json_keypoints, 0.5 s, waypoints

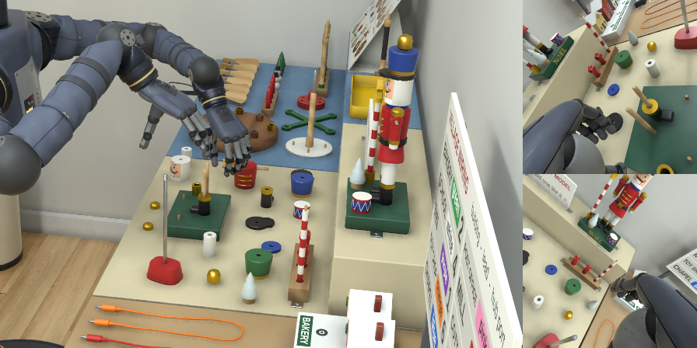R 466 -234 299, 0 0 -100, 100 0 0, 96, tips 15 -12 123, 21 106 124, 4 106 125, -13 107 122, -28 104 102. L 531 91 113, 0 0 -100, -66 76 1, 40, tips 15 -19 125, 21 -74 126, 3 -74 125, -12 -75 122, -28 -77 109. Base. Camera 668 -1728 953, -2 90 -42, 100 5 5
{"right": {"points": [466.3, -234.3, 419.0, 408.3, -234.2, 299.0, 524.3, -234.3, 299.0], "thumb": [14.9, -12.0, 123.1], "index": [21.1, 105.6, 124.2], "middle": [3.9, 106.3, 125.3], "ring": [-12.5, 106.7, 121.6], "little": [-28.1, 104.4, 102.2]}, "left": {"points": [531.3, 90.6, 232.8, 511.1, 113.8, 112.9, 550.6, 68.3, 112.6], "thumb": [14.8, -19.0, 124.5], "index": [21.1, -74.3, 125.6], "middle": [3.5, -74.3, 125.3], "ring": [-12.4, -74.6, 121.7], "little": [-27.9, -77.0, 109.4]}, "base": [0.0, 0.0, 0.000]}

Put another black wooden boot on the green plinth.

{"right": {"points": [466.4, -234.1, 419.0, 408.3, -234.1, 299.0, 524.3, -234.1, 299.0]}, "left": {"points": [629.7, 121.3, 211.6, 626.2, 152.3, 91.9, 632.5, 91.9, 91.4], "thumb": [14.8, -18.4, 124.7], "index": [21.0, -74.0, 125.7], "middle": [3.5, -74.4, 125.2], "ring": [-12.4, -74.7, 121.7], "little": [-27.9, -77.2, 109.4]}}
